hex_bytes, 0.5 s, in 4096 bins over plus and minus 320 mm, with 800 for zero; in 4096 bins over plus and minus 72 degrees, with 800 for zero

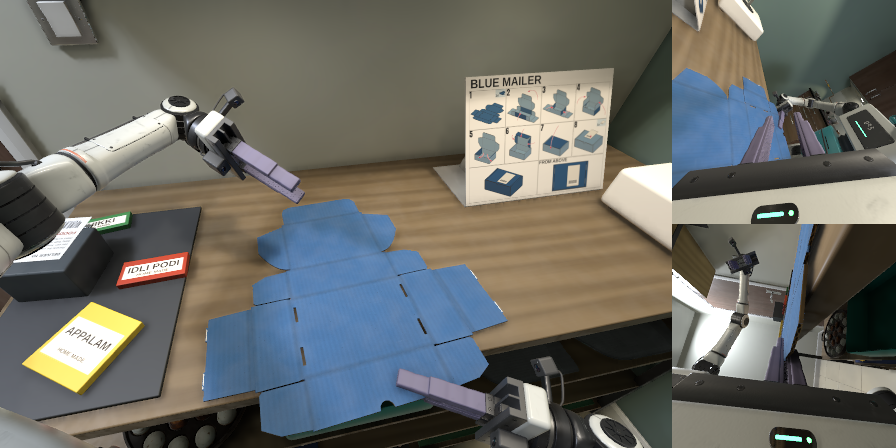R 102 470 174, -95 -1 31, 0 100 2, 3. L -71 289 409, 82 25 -51, -4 -86 -50, 38. Base. Head 20 42. Camera 474, 0 67 74, 100 0 0

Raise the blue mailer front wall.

8337477BF8D5896681FFF7FA7F97FC800800800B34800800800800800
